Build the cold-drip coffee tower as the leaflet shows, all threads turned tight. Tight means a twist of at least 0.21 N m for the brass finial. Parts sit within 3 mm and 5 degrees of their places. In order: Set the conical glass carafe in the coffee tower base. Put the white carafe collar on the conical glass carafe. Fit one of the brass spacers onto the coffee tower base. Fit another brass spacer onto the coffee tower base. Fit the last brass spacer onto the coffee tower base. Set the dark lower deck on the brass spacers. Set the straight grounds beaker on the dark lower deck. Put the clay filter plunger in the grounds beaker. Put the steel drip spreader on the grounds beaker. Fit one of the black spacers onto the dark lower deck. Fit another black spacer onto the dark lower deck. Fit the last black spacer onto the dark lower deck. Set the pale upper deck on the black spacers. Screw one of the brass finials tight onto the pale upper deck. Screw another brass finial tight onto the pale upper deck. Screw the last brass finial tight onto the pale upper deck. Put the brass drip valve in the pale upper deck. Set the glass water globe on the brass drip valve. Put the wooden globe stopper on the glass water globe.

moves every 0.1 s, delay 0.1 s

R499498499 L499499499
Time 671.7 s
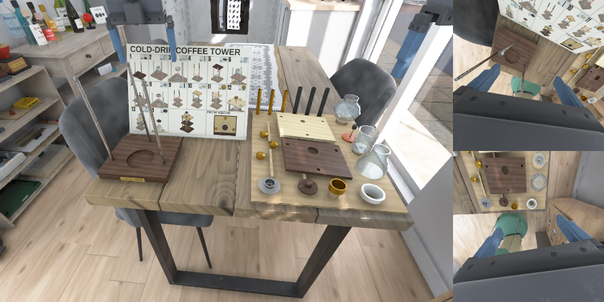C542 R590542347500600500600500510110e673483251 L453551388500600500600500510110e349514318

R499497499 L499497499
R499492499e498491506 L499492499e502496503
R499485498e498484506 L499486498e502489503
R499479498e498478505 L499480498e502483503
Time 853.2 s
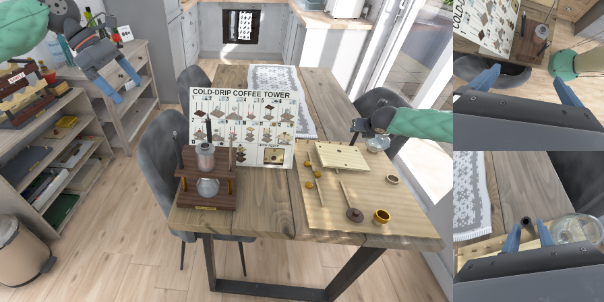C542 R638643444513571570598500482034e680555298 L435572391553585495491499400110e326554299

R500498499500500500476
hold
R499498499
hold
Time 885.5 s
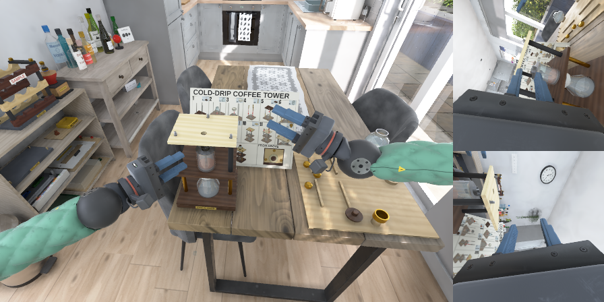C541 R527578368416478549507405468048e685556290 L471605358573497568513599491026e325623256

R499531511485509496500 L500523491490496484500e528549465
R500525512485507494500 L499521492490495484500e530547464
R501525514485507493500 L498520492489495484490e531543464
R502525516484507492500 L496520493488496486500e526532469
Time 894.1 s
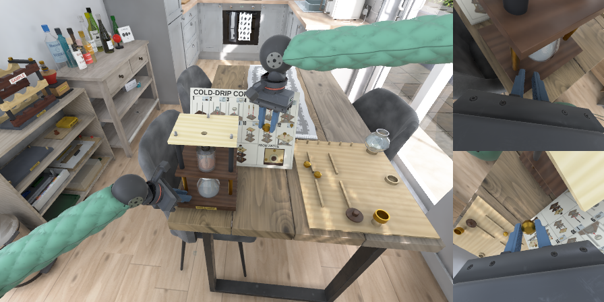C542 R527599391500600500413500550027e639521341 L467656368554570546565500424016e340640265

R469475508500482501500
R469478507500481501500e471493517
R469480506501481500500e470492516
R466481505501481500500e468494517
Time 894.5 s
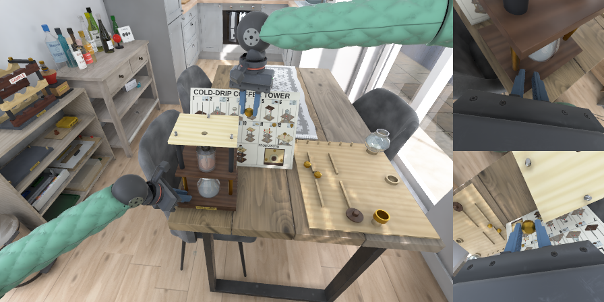C542 R515590394500600499404500527027e631518346 L467656368554570546565500424016e340640265

R464483504500481500500e466497518
R464487504500481500500e465499518
R467492503500481500500e469502516
R471495501500480501500e472504514
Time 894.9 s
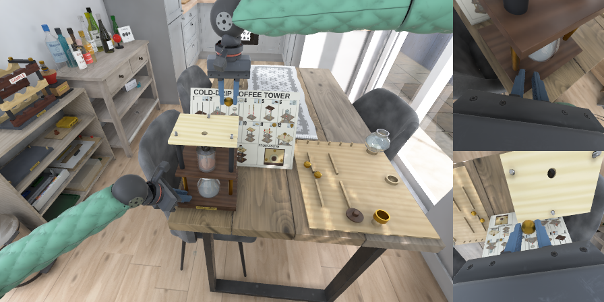C542 R498583397500600500400500495027e614515354 L467656368554570547565500424016e341640265

R475496500501482501500
R481499500501489500500
R485503500500495500500
R492505500
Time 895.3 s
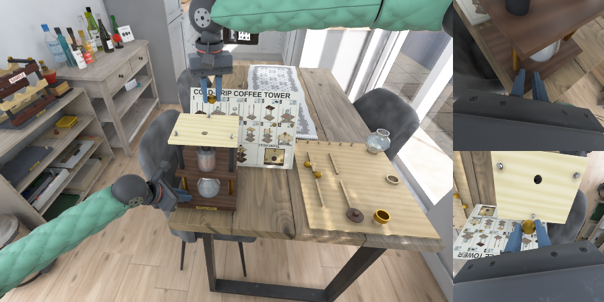C542 R488582397500600500403500474027e608515357 L467656368554570547565500424016e341640265

R498505499
R501503499
R502502499
hold
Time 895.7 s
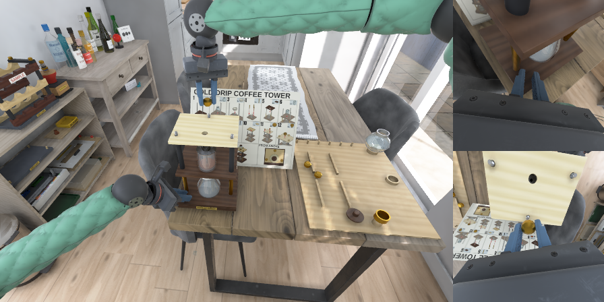C542 R486585397500600500404500473027e606517358 L467656368554570547565500424016e341640265

hold
hold
R501499499
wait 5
R503499499
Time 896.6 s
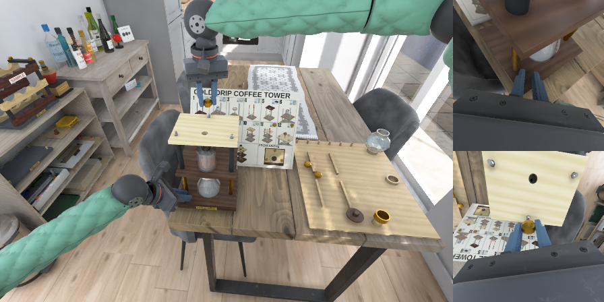C542 R486585397500600500404500473027e606517358 L467656368554570547565500424016e341640265

hold
hold
hold
hold
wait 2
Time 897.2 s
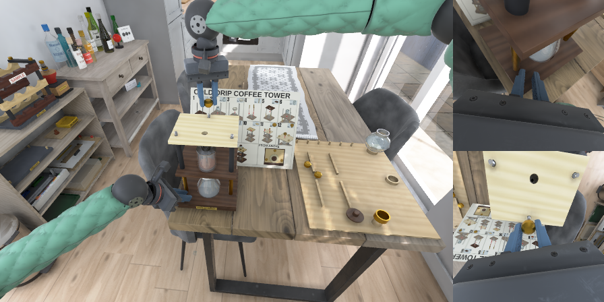C542 R486585397500600500404500473027e606517358 L467656368554570547565500424016e341640265

R501501499
R500505500501500500500
R500508500e495503503
R501509499
R502507499
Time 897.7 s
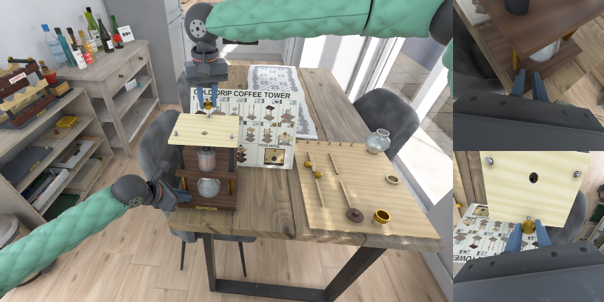C542 R486588398500600500404500473027e606518358 L467656368554570547565500424016e341640265

R502506499
R501504499
R501503499
R501504499
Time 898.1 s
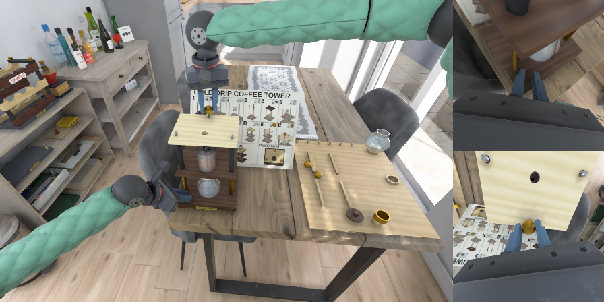C542 R486592397500600501404500473027e606519359 L467656368554570547565500424016e341640265

R501504499
hold
hold
R501499499
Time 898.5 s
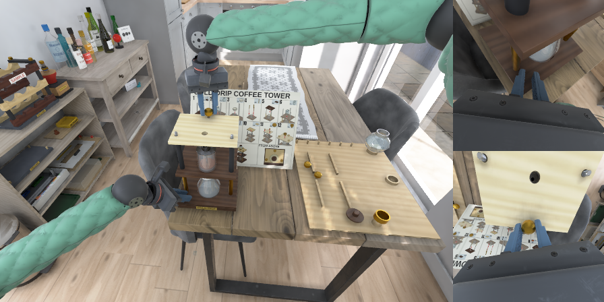C542 R486593397500600501404500473027e606520359 L467656368554570547565500424016e341640265

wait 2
R501500499
R501502499500503500500
R501502500500522500500e494499502
R501500499500543500500
R501500499500553500500e493492500
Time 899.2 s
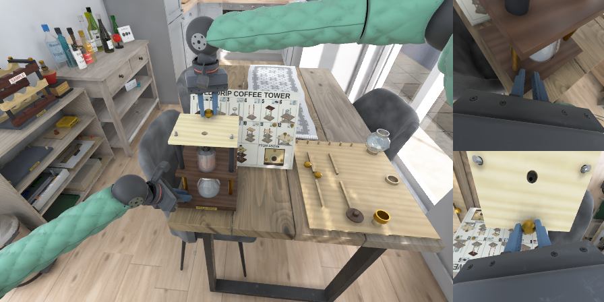C542 R486594397500600500401500486027e605520359 L467656368554570547565500424016e341640265

R501500499500555500500
R501500499501555500500e492489499
R501500499501556500500e493487498
R501500499500554500500
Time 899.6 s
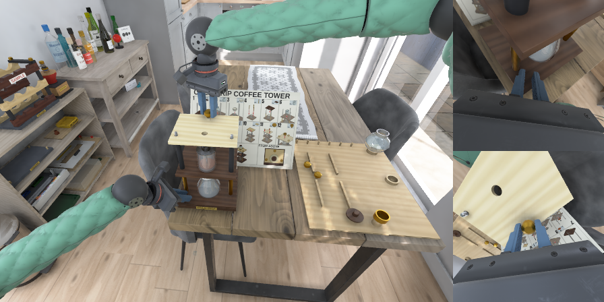C542 R486594398500600501422500562027e604514358 L467656368554570547565500424016e341640265

R501500499500555501500e492490499
R501500499501555501500
R501500499501554500500e490487498
R501500499500555500500e490486497
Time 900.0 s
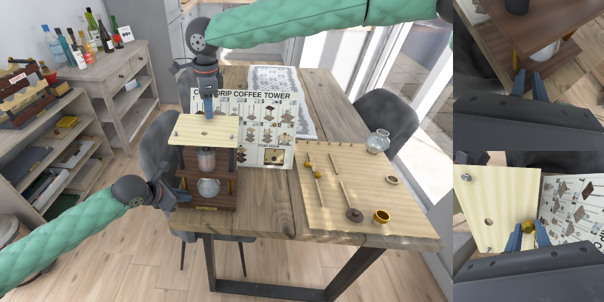C542 R486594398501600501491499600027e602508357 L467656368554570547565500424016e341640265

R501500499500554501500
R501500499501555501500e490486497
R501499499501554500500
R501499499500554500500e487485497
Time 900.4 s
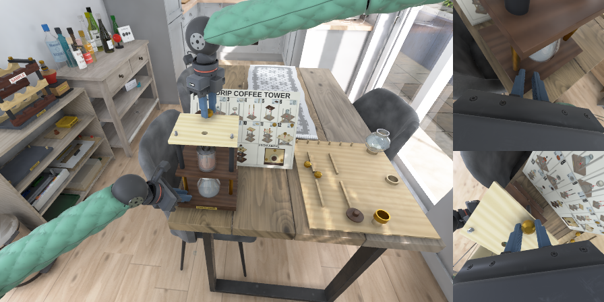C542 R486594398501600501567499574027e599500354 L467656368554570547565500424016e341640265

R501499499501554500500
R501499499501555500500e485483495
R501499499501555500500e483482495
R501499499501554500500e482481494
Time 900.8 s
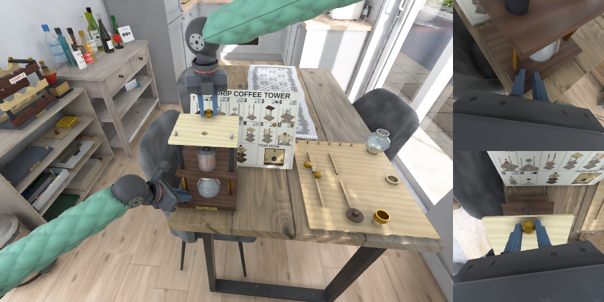C542 R486594398501600500600499502027e594492351 L467656368554570547565500424016e341640265

R501499499500554501500e482482494
R501499499500555501500
R501499499501555500500e478481493
R501499499501556500500e475479491
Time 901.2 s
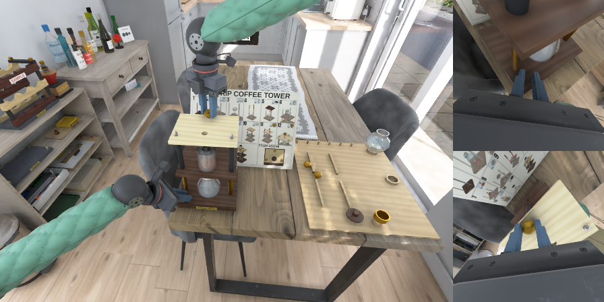C542 R486594398501600500571499429027e588483347 L467656368554570547565500424016e341640265

R500499499501551500500
R501499499501532500500
hold
hold
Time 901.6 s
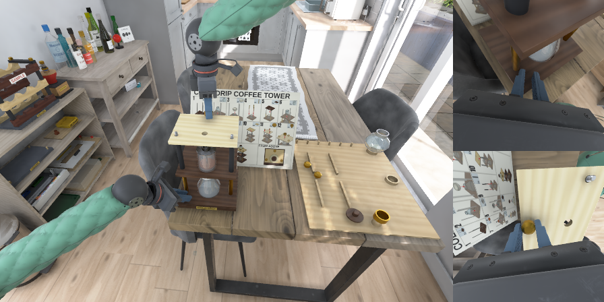C542 R486595398501600500509500400027e580474343 L467656368554570547565500424016e341640265

hold
R501499499500500501515
hold
hold
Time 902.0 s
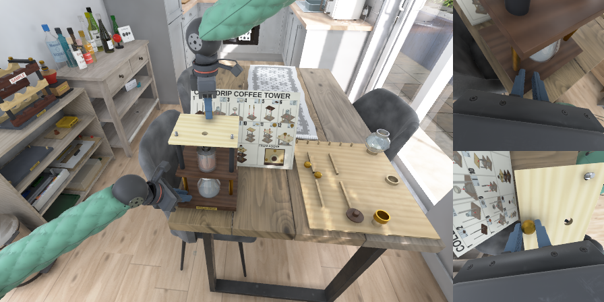C542 R486595398500600500508500400034e581474343 L468656368554570547565500424016e341640265

hold
R500499499500488500500e509520512
R500499499500467500500e530545525
R503500500500452500500
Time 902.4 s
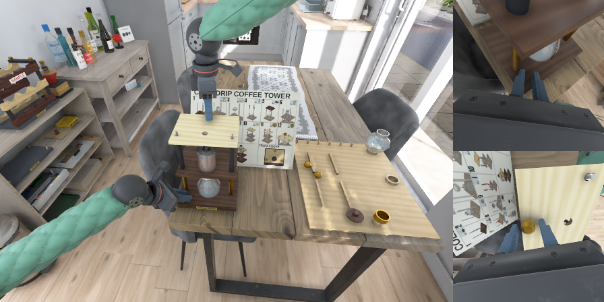C542 R486594398501600500522500402042e588482347 L468656368554570547565500424016e342640265

R504500501500449500500
R501499499500448499500
R499498498500447499500e508526512
R500498498500446500500
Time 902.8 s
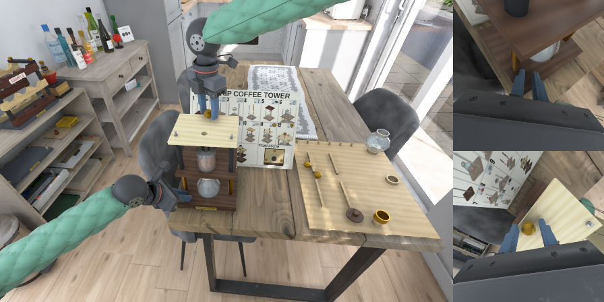C542 R486595398501600500584499446042e595494352 L467656368554570547565500424016e341640265

R501499499500448500500e507522509
R502500500499447500500
R502499500499447499500e504522509
R502500499500447500500
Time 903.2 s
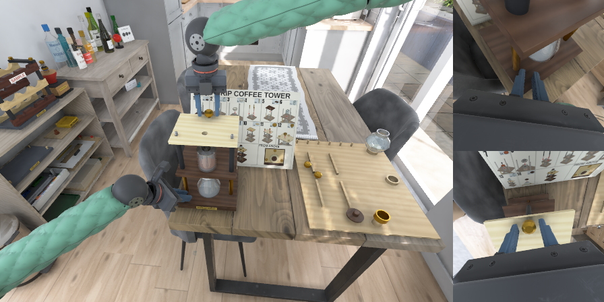C542 R486594398501600501599499511042e599500354 L468656368554570547565500424016e341640265

R500499498500447500500e503518507
R500499499500447500500
R500498499500447499500e502519507
R502499499500447499500e502519507
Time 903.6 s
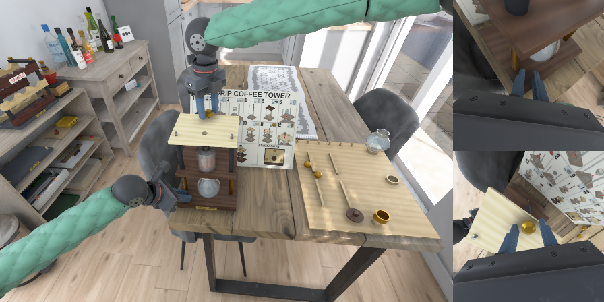C542 R486594398501600501562499579042e601507356 L467656368554570547565500424016e341640265

R501498499500447500500e501517506
R501499499499448500500
R501499499499447499500e500518506
R501499500500447500500e500515505
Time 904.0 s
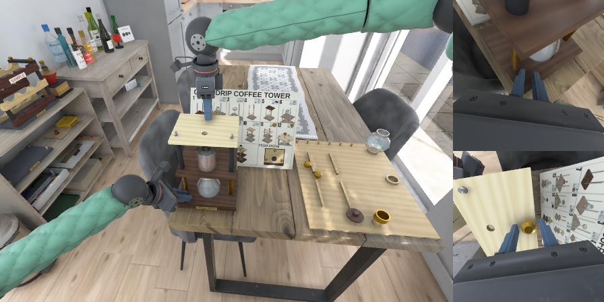C542 R486594398501600501488499599042e604514358 L467656368554570547565500424016e341640265

R501499499500447500500
R501499499500446500500e501517505
R501499499500447500500
R501498499500448500500e499513504
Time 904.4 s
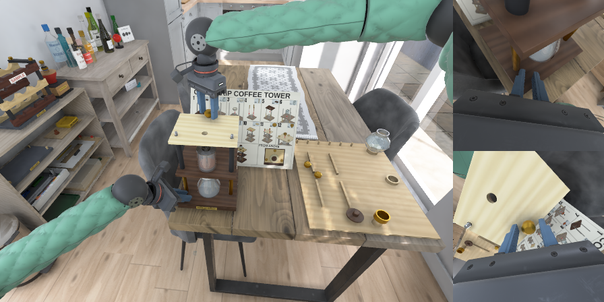C542 R486594398500600501415500552042e605521359 L467656368554570547565500424016e341640265

R502500499500448499500
R501498499500447500500e498513504
R501499499499447500500
R501499499500459500500e497511504
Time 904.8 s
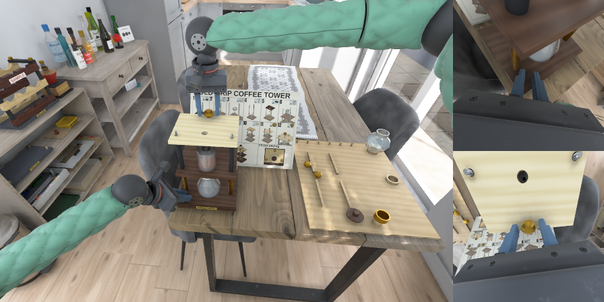C542 R486594398500600501403500478042e606525360 L467656368554570547565500424016e341640265

R501499499500479500500
hold
hold
R501499499500500500479
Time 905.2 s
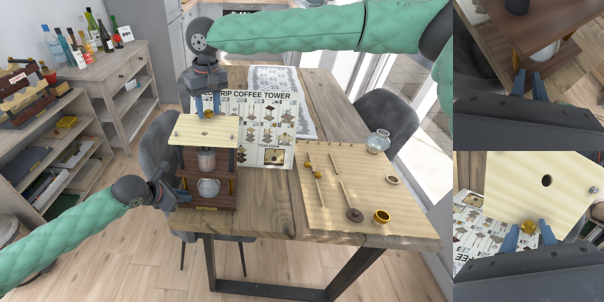C542 R486594397500600500413501451042e606526360 L467656368554570547565500424016e341640265

hold
hold
hold
R501499499500513500500
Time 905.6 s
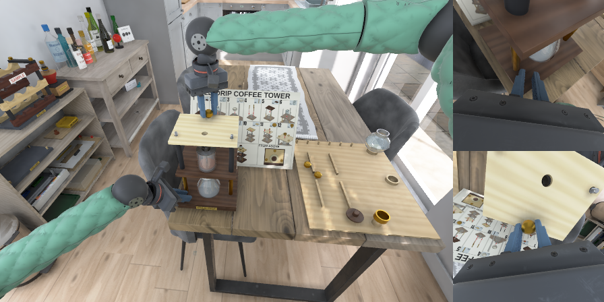C542 R486594397500600500413501451027e606526360 L467656368554570547565500424016e341640265

R501499499501535500493e495497501
R501499499501550501504e494492500
R501499499501555501500
R501499499500555500500e494493500
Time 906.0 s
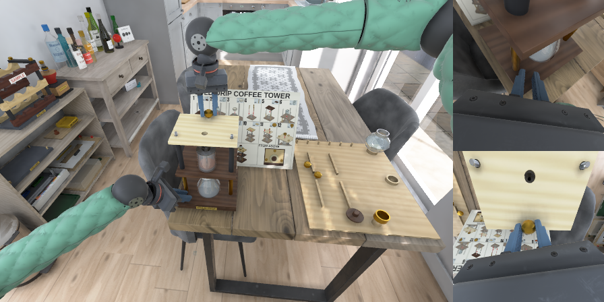C542 R486594398500600501400500504027e606522360 L467656368554570547565500424016e341640265

R501499499500555501500
R501499499500556501500e494490499
R501499499500555500500
R501499499501555500500e492491500
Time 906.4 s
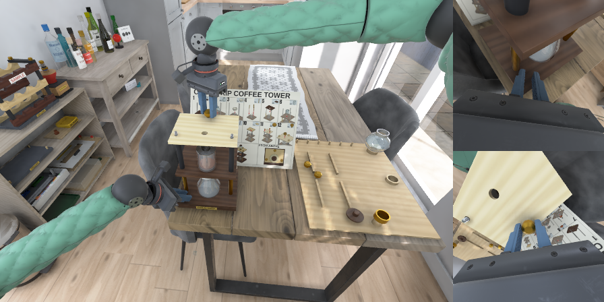C542 R486594398500600501434500576027e604517359 L467656368554570547565500424016e341640265

R501499499501555500500e493490499
R501499499501556501500e493489499
R501499499501555501500
R502499499500555501500e492489499
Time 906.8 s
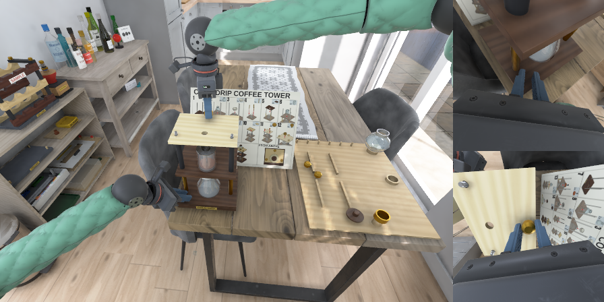C542 R486594398501600501501499600027e603512358 L467656368554570547565500424016e341640265

R502499499500556500500
R501499499500556500500e490487498
R501499499500555500500
R501499499501554500500e489486497
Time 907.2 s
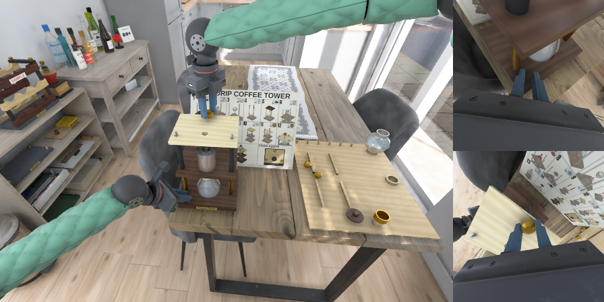C542 R486595398501600500575499567027e601506356 L467656368554570547565500424016e341640265

R501499499501556500500
R501499499501555500500e488485497
R501499499501555500500e487483496
R501499499501556501500e486482495
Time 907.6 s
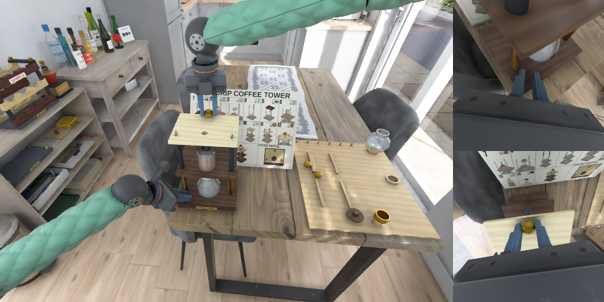C542 R486595398501600500598499481027e596496353 L467656368554570547565500424016e341640265

R501499499500555501500
R501499499500554501500e485484495
R501499499501555500500
R501499499501556500500e480480493
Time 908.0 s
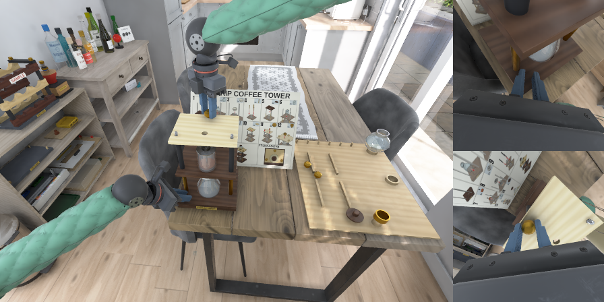C542 R486595398500600500553500415027e591487349 L467656368554570547565500424016e341640265

R501499499501556500500
R501499499501542500500
R501498499500521500500e489495499
hold
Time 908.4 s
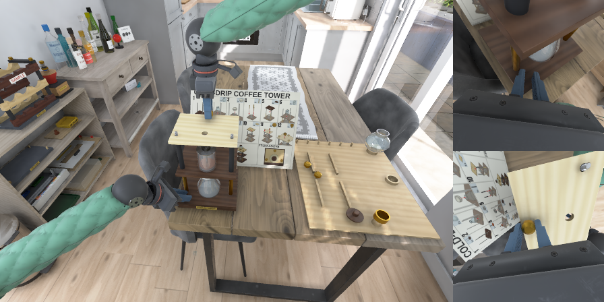C542 R486595398501600500490500400027e586481346 L467656368554570547565500424016e341640265

hold
R501498499501500501515
hold
R501498499500500500500
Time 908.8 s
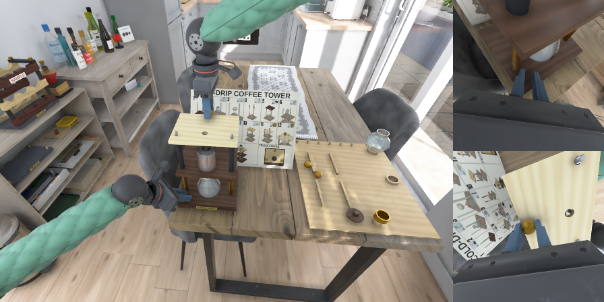C542 R486595398500600500485501401027e586479345 L468656368554570547565500424016e341640265

hold
R501499499500496500500
R501499499500478500500
R501500499500460500500e511524513
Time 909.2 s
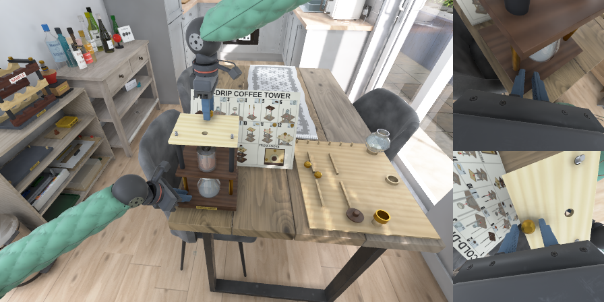C542 R486594398500600500487500401042e586479345 L468656368554570547565500424016e341640265

R502500500500451500500
R502499500500449500500e511526514
R501499499499448499500
R500499498500448499500e507525512
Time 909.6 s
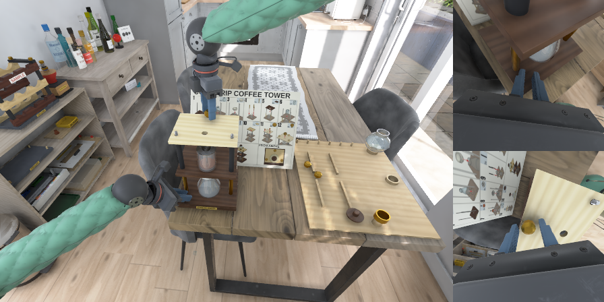C542 R486595398500600501552500414042e592488349 L468656368554570547565500424016e341640265

R501499499500448500500e508524510
R502499499500449500500
R501499499500448500500e506524510
R501500499499448500500
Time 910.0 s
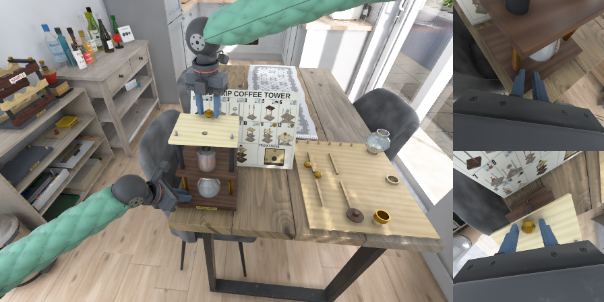C542 R486594398501600501597499475042e597497353 L468656368554570547565500424016e341640265

R501499500499449499500e503521509
R501499500500448499500
R500498499500448500500e502518507
R501499498500449500500
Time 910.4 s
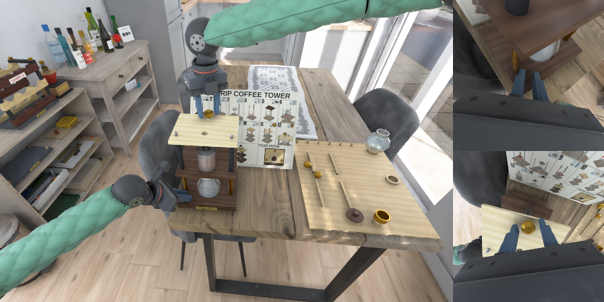C542 R486595398501600501581499558042e601506356 L467656368554570547565500424016e341640265

R502499499500448500500e502517506
R502499499500448500500
R501499499500448499500e501517506
R501500499500448499500
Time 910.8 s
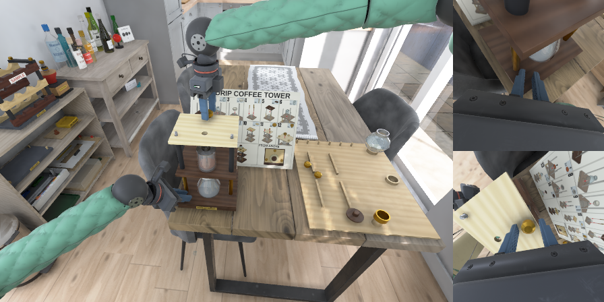C542 R486594398500600501527499596042e603511357 L467656368554570547565500424016e341640265

R500499499499449499500e500516506
R501499500499449500500
R501498500500449500500e501514504
R501499499500448500500
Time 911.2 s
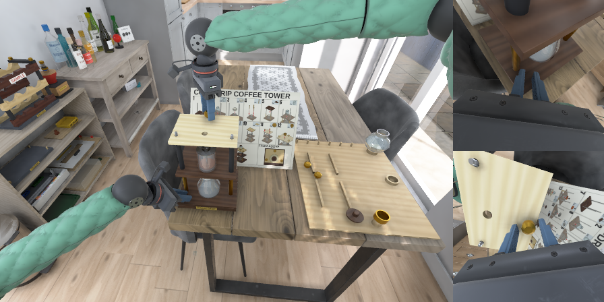C542 R486595398501600501452500588042e604517359 L467656368554570547565500424016e341640265

R501498499500448500500e500514504
R501499499500448500500
R501499499500449500500e499513504
R501499499500448500500
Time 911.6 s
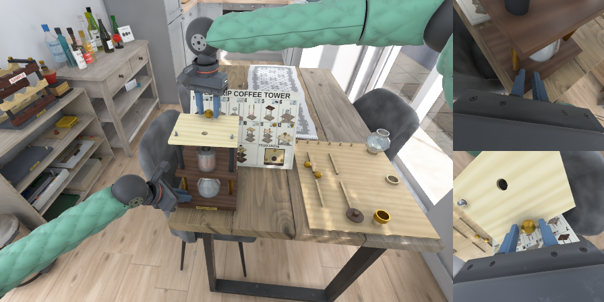C542 R486595398500600501405500530042e606522360 L467656368554570547565500424016e341640265

R501499499500449500500e498513504
R501500499500451499500
R501498499500469500500
hold
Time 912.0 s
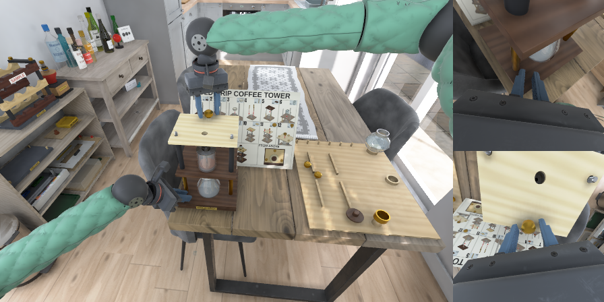C542 R486595398501600501413501451042e606527361 L467656368554570547565500424016e341640265

R501499499500498500500
R501499499500500500478
hold
hold
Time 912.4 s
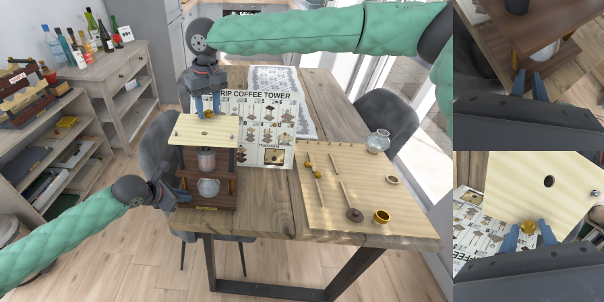C542 R486595398500600501415501447042e606527361 L467656368554570547565500424016e341640265

hold
hold
hold
R501499499500504500500
R501499499500523500504e495496501
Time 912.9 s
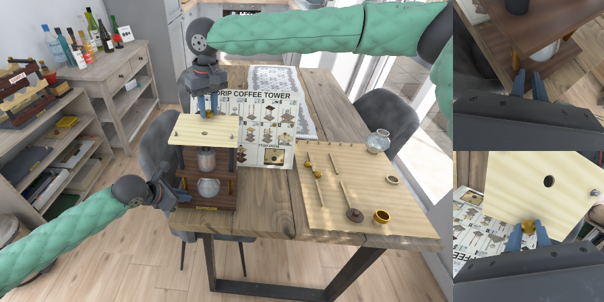C542 R486595398500600500415500448027e607527361 L467656368554570547565500424016e341640265

R501499499500543500500
R501499499501553500500e495492500
R501499499501555500500e496491499
R501499499500555501500e495491499
